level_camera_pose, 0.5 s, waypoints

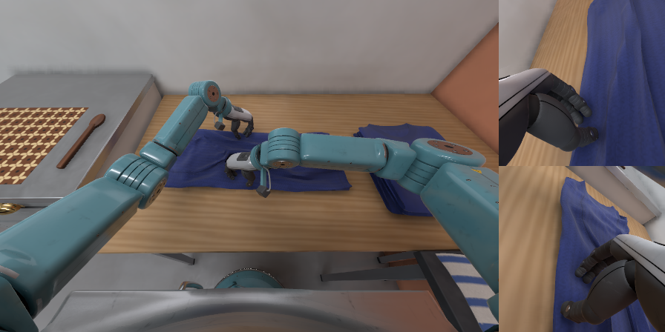R -28 457 268, 0 100 0, -86 -1 50, 40, tips 15 19 124, 21 74 125, 4 75 125. L -26 458 468, 0 100 0, -86 0 -50, 16, tips 15 -31 124, 21 -63 125, 4 -62 125. Base. Head 0 55. Camera 1276, 0 82 57, 100 0 0
R493614317500600500414499550040t500500500i500500500m500500500 L494614367500600500414500450016t500500500i500500500m500500500 B500500500 E500500

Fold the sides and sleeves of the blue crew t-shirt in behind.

R493615317500600500414500550040i501500500m499500501 L494615369500600500414500450017t500500501i500499500m501500501
